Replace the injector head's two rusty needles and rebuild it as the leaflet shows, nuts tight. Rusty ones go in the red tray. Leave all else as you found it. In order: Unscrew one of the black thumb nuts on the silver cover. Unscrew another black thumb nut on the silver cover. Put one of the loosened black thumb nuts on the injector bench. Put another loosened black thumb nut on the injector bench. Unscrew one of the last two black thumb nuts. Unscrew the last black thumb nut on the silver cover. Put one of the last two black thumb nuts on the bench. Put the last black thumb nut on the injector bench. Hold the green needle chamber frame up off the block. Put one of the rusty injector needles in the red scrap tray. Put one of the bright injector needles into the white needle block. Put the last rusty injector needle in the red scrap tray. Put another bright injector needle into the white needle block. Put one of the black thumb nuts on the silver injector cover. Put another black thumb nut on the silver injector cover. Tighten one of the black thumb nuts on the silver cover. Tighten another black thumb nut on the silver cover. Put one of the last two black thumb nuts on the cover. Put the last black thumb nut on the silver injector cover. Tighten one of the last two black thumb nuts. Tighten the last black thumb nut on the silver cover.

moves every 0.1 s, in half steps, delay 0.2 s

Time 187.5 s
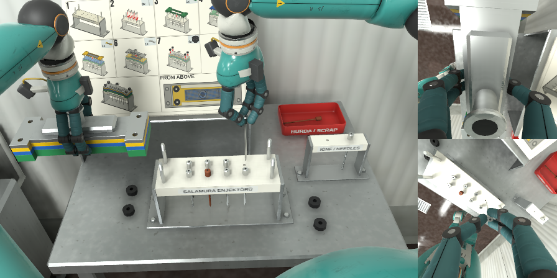C542 R511602386507600504574492567000t500492645i512507647m488508647e582554382 L434613389500600500500500600051t500533645i512465647m488465646e416561316

hold
hold
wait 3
R498504499
R496508499
R494512498
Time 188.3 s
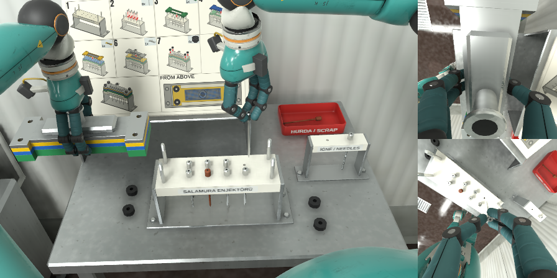C542 R511601386507600504574492567000t500491646i512508647m488508647e582554382 L434613389500600500500500600051t500533645i512465647m488465646e416561316

R493516496
R494518498
R496516499
R498514499
R501510498
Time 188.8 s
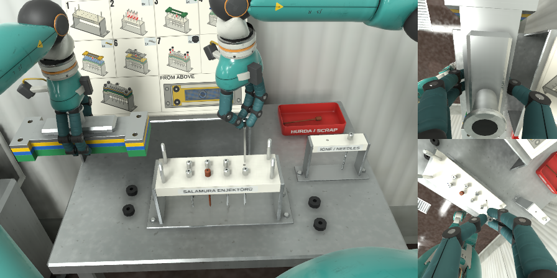C542 R509605386507600504574492567000t500491646i512508647m488508647e580556383 L434613389500600500500500600051t500533645i512465647m488465646e416561316

hold
hold
R501500498
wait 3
R504516498e504502501
R504538498499500502500e507508504
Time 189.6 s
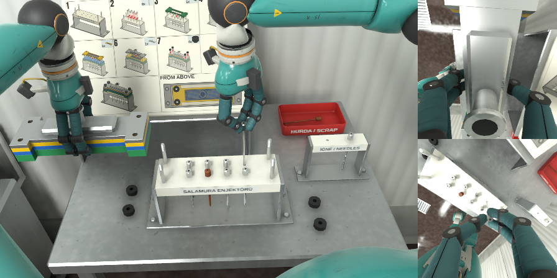C542 R509607386507600504574492567000t500491646i512508647m488508647e580557384 L434613389500600500500500600051t500533645i512465647m488465646e416561316

R504560501497500503500e511528512
R504576501e508538515
R503576500500500503500e507538514
R501570498e504532511
R501546498
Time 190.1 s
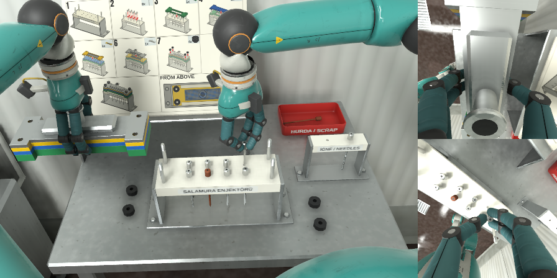C542 R510624386506600503574494567000t500491646i512508647m488508647e582564386 L434613389500600500500500600051t500533645i512465647m488465646e416561316

R503526497
R501508498500498500500t500500499i500500499m500499499
Rt500495500i500505500m500504500
R501498498t500492500i500508500m500508500
Rt500492500i500509500m500508500
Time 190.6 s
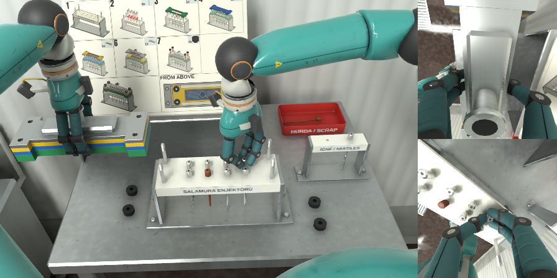C542 R510631386505600503573494568002t500490645i512509646m488509646e582567387 L434613389500600500500500600051t500533645i512465647m488465646e416561316

hold
R501496498i500503500
R503486497m500501500
R501472498
R500464497506506502500
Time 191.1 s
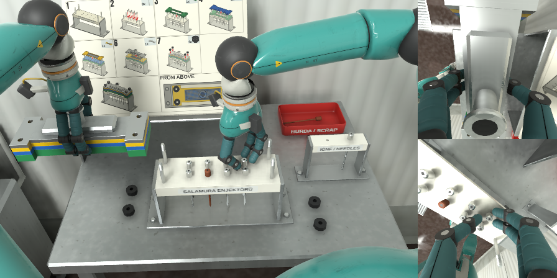C542 R510630386505600503573494568017t500482645i512517646m488517646e582567387 L434613389500600500500500600051t500533645i512465647m488465646e416561316

R494466495510518503500
R481478489507550501500
R467492483503584500500
R460498482501602498500e449482488
R459498483500608500500e448484487
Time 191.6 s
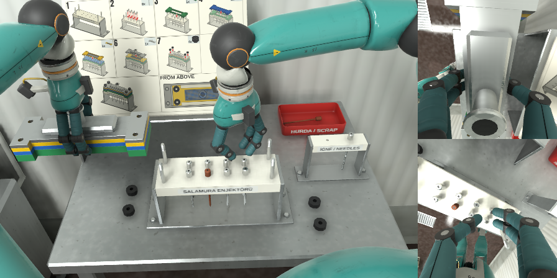C542 R506623384506600507593492536018t500482645i512517646m488517647e577562385 L434613389500600500500500600051t500533645i512465647m488465646e416561316

R459498486500608500500e449486486
R460500485500608500500
R462498486500604500500
R465498489500596500500
R475500492500572500500
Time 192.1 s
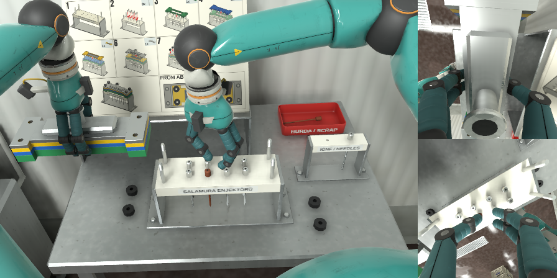C542 R494623380509600499580492441018t500482645i512517646m488517647e564558382 L434613389500600500500500600051t500533645i512465647m488465646e416561316

R487498494500546500500
R495498496500522500500
hold
hold
hold
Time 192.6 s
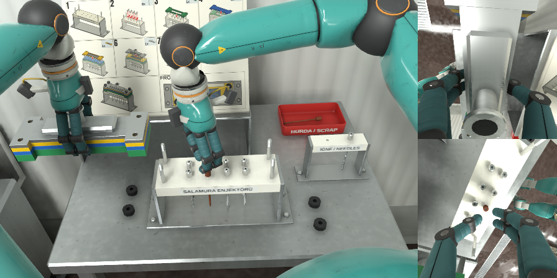C542 R490623379508600495551492415018t500482645i512517646m488517647e561558381 L434613389500600500500500600051t500533645i512465647m488465646e416561316

hold
R501506498
R502514501
R502524501
R502532501
R503528500
R503518500t500504500i500497500m500496500
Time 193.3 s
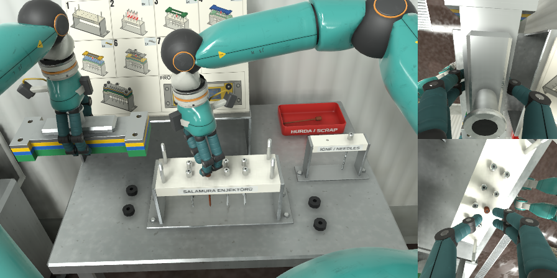C542 R490627380508600495552492415018t500482645i512517646m488517647e561560382 L434613389500600500500500600051t500533645i512465647m488465646e416561316

R501508498502502501500i500496500m500495500
Rt500504500
R501498498t500504500i500496500m500495500
Rt500504500i500496500m500495500
Rt500504500i500496500m500495500
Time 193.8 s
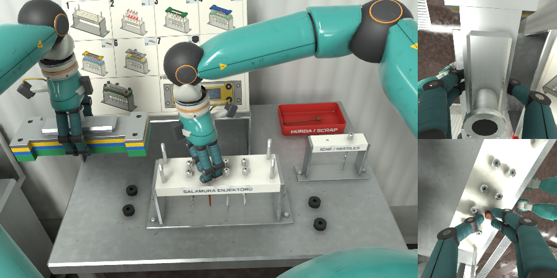C542 R491631380508600496551492414010t500486645i512514646m488513647e561562382 L434613389500600500500500600051t500533645i512465647m488465646e416561316

Rt500499500i500501500m500495500
Rt500501500i500499500m500499500
Rt500504498i500496499m500498499
Rt500508497i500493498m500497498
R501496498t500509496i500492497m500495497
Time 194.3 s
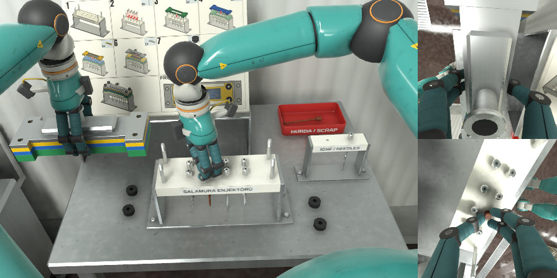C542 R490631380508600496551492414005t500488646i512513647m488507647e561562382 L434613389500600500500500600051t500533645i512465647m488465646e416561316

R501476498
R501450498t500507497i500491497
R501422498m500499500e503460484
R501400498e503452479
R501392498e501454477
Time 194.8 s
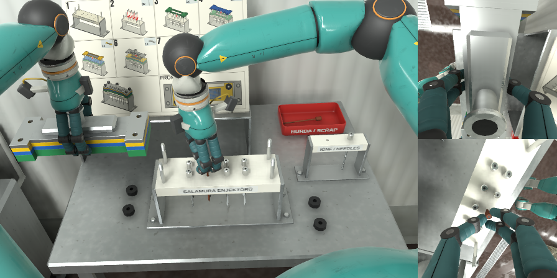C542 R491623380508600496551492414000t500491645i512512647m488503644e561557380 L434613389500600500500500600051t500533645i512465647m488465646e416561316

R504396501500502500500e500460479
R518412513499520502500e516464485
R538436527500542503500
R565466547499572504500
R586490563499596507500
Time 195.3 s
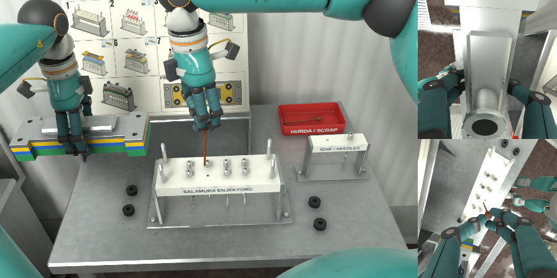C542 R493597382506600495541493409000t500491645i512512647m488502644e566546376 L434613389500600500500500600051t500533645i512465647m488465646e416561316

R596504569496606507500
R596504569495606509500
R595506568495608509500e603500493
R592508565494608508500e594500485
R585516564491606511500e584510488
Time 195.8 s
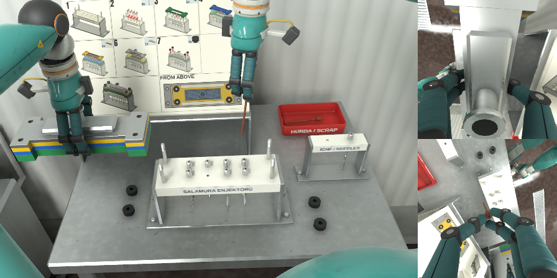C542 R516595400492599493453490412000t500491645i512512647m488502644e594545377 L434613389500600500500500600051t500533645i512465647m488465646e416561316

R579526565490606512500t500506498i500490496e577516487
R569534564487606512500
R561540565486606514500
R555546562484604515500
R551546557484598515500e539518491
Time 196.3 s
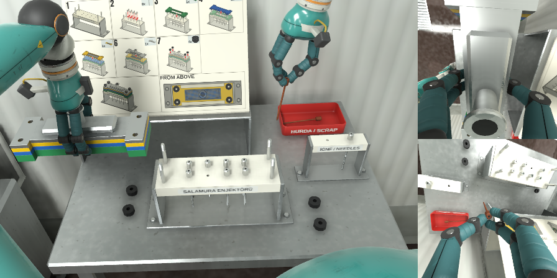C542 R537602418476597500403476496000t500491645i512512647m488502644e614550373 L434613389500600500500500600051t500533645i512465647m488465646e416561316

R537534542487574512500e520498488
R522520524491546508500e493466484
R515516516492534506500e477450481
R514512517495530506500e472452481
R517512520493530505500e472464487
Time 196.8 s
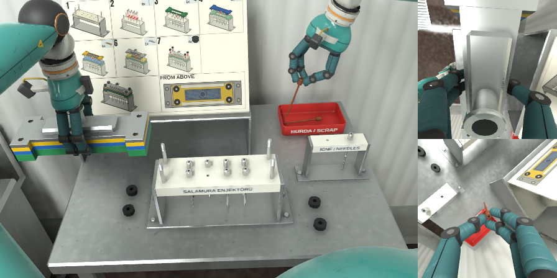C542 R547612430467594508427470561000t500491645i512512647m488502644e616546370 L434613389500600500500500600051t500533645i512465647m488465646e416561316

R515510516495522503500e481480494
R508504506499510502500e493492499
Re498498499
hold
hold
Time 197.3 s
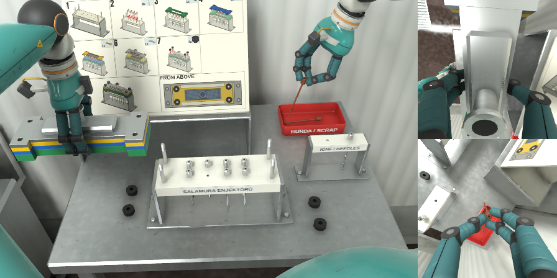C542 R550614434466593510442470575000t500491645i512512647m488502644e612541368 L434613389500600500500500600051t500533645i512465647m488465646e416561316

hold
hold
hold
R503500503506478500500e512518508
R505502507514454499500e524536515
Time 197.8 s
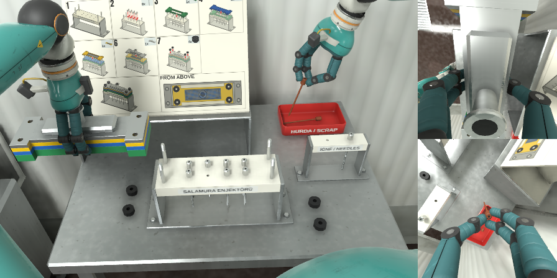C542 R550614434466593511441470575000t500491645i512512647m488502644e612541368 L434613389500600500500500600051t500533645i512465647m488465646e416561316

R508506512521428497500e529558525
R508506515528408495500e519562530
R507506516531398495500
R504504514532394496500
R504506511532396496500
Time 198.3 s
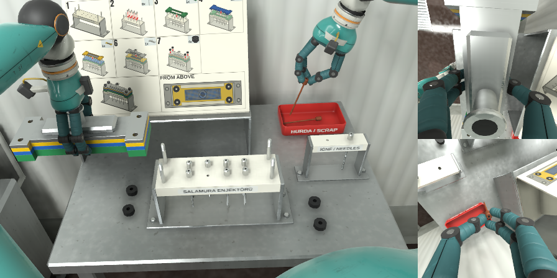C542 R551616438464593504407464511000t500491645i512512647m488502644e616554375 L434613389500600500500500600051t500533645i512465647m488465646e416561316

R504506511534396494500
R504506511535396493500i500489495
R503508508535396493500
R505508507536396494500e491508508
R505506507535398496500
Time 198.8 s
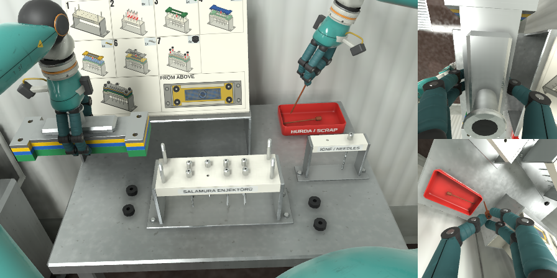C542 R552618441469595499443481420000t500491645i512512647m488502644e613560379 L434613389500600500500500600051t500533645i512465647m488465646e416561316

R506506505535398493500
R509508505536396491500
R510508503536396494500
R512508505536396494500
R513508506538398493500e517508496
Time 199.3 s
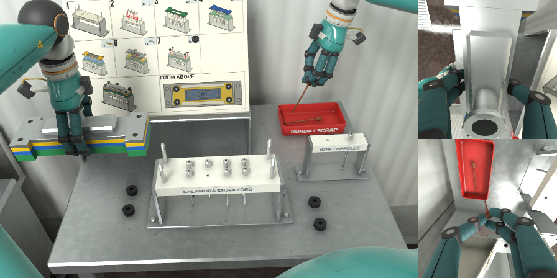C542 R553620443474596503537513408000t500490645i512511647m488502644e613563380 L434613389500600500500500600051t500533645i512465647m488465646e416561316

R512510505538398493500e517506496
R513510506538398493500e523508491
R516510506538398493500e524512494
R516508509541398492500e526510491
R518510510541398492500
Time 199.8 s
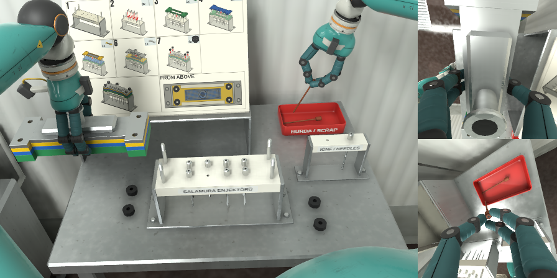C542 R557623445474596512595528486000t500490645i512511647m488502644e619566378 L434613389500600500500500600051t500533645i512465647m488465646e416561316

R516510509539398491500
R517512511539398491500
R515510513539402494500
R515508513536410494500
R512504510528434495500
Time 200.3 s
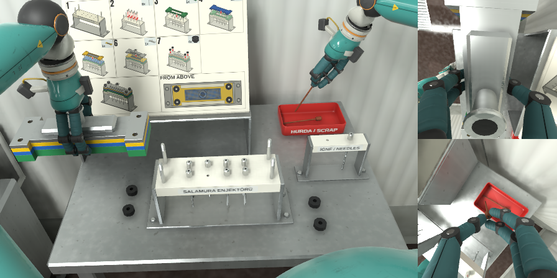C542 R561626449466592518563508577000t500490645i512511647m488502644e625571376 L434613389500600500500500600051t500533645i512465647m488465646e416561316

R508502506517458496500e503502497
R502500501510480498500t500504498i500491496
R501498498503494500500t500502499i500493497m500502501
Ri500494498m500503501
R501500498i500495498
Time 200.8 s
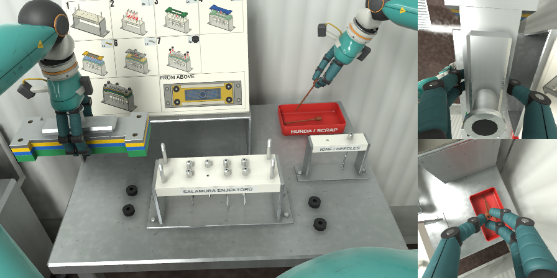C542 R562627450462590519532494594000t500490645i512511646m488503644e626572376 L434613389500600500500500600051t500533645i512465647m488465646e416561316

R501500498500500500500
hold
hold
R501514498
R503532500
R507548501
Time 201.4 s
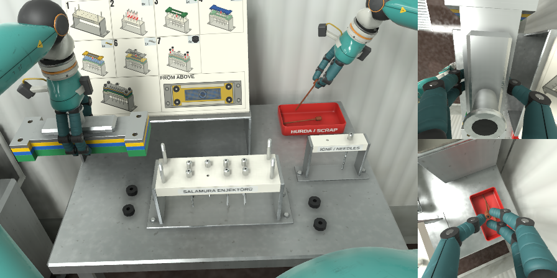C542 R562628450462590519532494595002t500489645i512511646m488505645e626573376 L434613389500600500500500600051t500533645i512465647m488465646e416561316

R514552502
R525544505501500498500
R535534509
R539536510
R536544510
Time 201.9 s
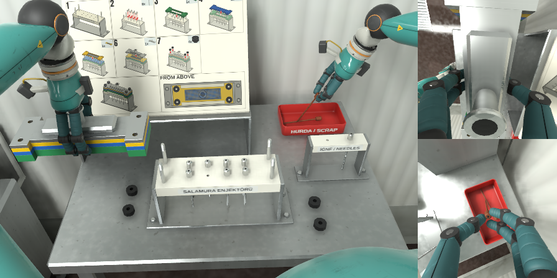C542 R566640452462591519532494595002t500489645i512511646m488505645e627577377 L434613389500600500500500600051t500533645i512465647m488465646e416561316

R526552509
R512556508
R499550504
R493540502t500503499i500499500m500499500
R494528500t500503499e489504507
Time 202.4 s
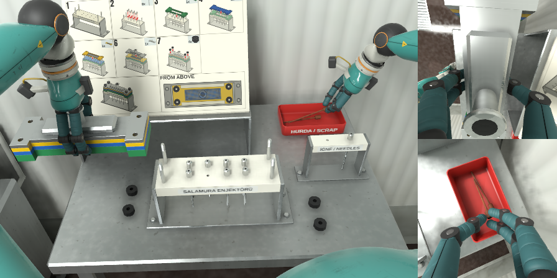C542 R572654454462591519532494595000t500492645i512507645m488505645e627584378 L434613389500600500500500600051t500533645i512465647m488465646e416561316

R496518499t500493501i500507502m500508501e492504506
R497506500500498500500t500489501i500509501m500512501e496504502
R501504498500498500500i500508501
R501498498
hold
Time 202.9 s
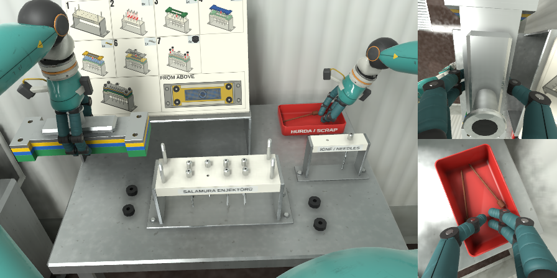C542 R571660455462591518531494595010t500486645i512513646m488513646e625585379 L434613389500600500500500600051t500533645i512465647m488465646e416561316

hold
R501496498
R501480498
R501460498500502500500
R501444493494514500500
R499438486484532500500
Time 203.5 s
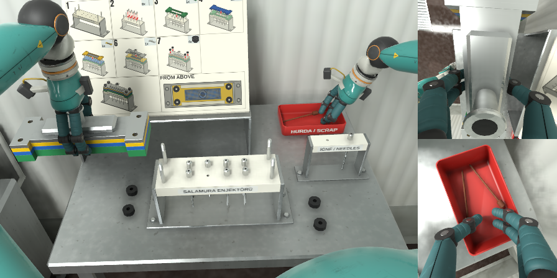C542 R571657455462591519531494595017t500482645i512516646m488517646e626583378 L434613389500600500500500600051t500533645i512465647m488465646e416561316

R498448477472560499500
R496462471463584500500
R496470468460594500500e490466499 Le503494500
R497470466459598499500e486464498
R497470466462602499500
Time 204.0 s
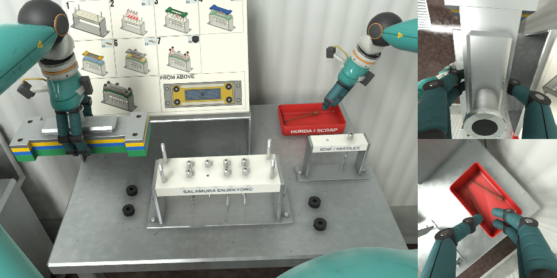C542 R570644449471595515574512566017t500482645i512516646m488517646e626575377 L434613389500600500500500600051t500533645i512465647m488465646e416561316

R500472466463602497500
R500472466466602497500
R500472466469600497500
R502472467471602497500
R503472466473604495500e499474492
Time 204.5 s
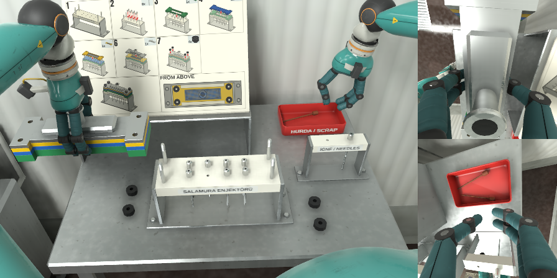C542 R570636440482598504594519472017t500482645i512516646m488517646e624568376 L434613389500600500500500600051t500533645i512465647m488465646e416561316

R504472464474604494500
R504472464475606495500
R504474464478606495500
R506472463482604493500
R504474461484606491500e517476477
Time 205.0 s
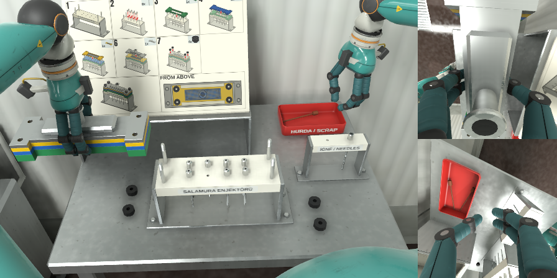C542 R571629431485599496527500404017t500482645i512516646m488517646e626563373 L434613389500600500500500600051t500533645i512465647m488465646e416561316

R507480458485606493500
R505490454488606492500
R506502450491606492500
R504510446492604494500
R503514447494596495500e525498477
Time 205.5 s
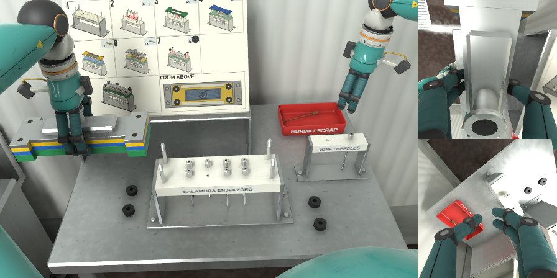C542 R572624419488599497433490426017t500482645i512516646m488517646e632559367 L434613389500600500500500600051t500533645i512465647m488465646e416561316

R502510460495572496500e514494483
R501506474497544497500
R500502487498522499500
hold
R503500500
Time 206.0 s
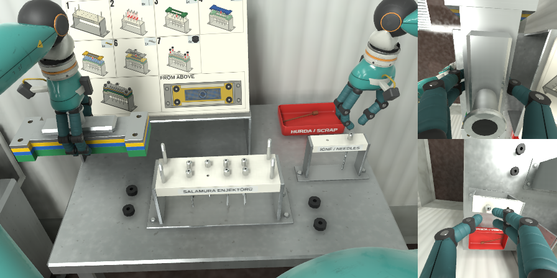C542 R572627409491600500402491484017t500482645i512516646m488517646e636559363 L434613389500600500500500600051t500533645i512465647m488465646e416561316

R503500500500500500500
hold
hold
R500506497
R501514496
R502524494
